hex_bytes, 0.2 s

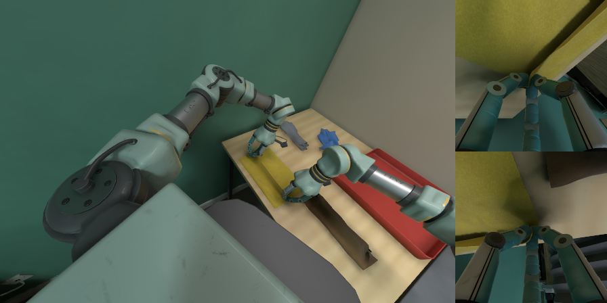R 226 562 239, -38 92 -7, -31 -19 -93, 0, tips 0 -8 148, 5 5 148, -5 5 148. L 120 561 445, -35 92 -18, 16 -13 -98, 0, tips 0 6 148, 8 -6 149, -7 -3 148. Base. Camera 591, 0 77 64, 100 0 0

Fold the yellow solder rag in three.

8247D9802800800800FB68008008008008008008008008008117F080A800800800FD8800800800800800800800800800800800800
